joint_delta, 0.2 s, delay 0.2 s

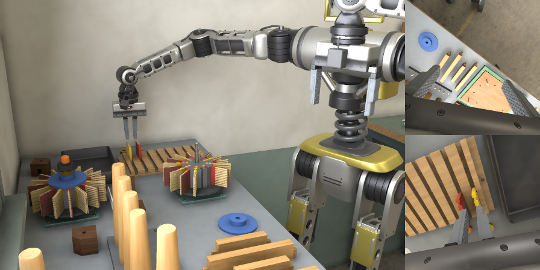R joints 81 81 -102 66 -83 71 -76, 368 -607 107, -1 0 -100, 86 -50 -1, 15. L joints 119 46 -94 113 -65 98 -112, 369 164 367, 0 0 -100, 0 100 0, 110. Torso joints 490. Base. Camera 1144 577 585, -65 -69 -32, -73 69 0

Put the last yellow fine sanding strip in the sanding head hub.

R488468473430536470395500 L500499500499500500500500 B500500500
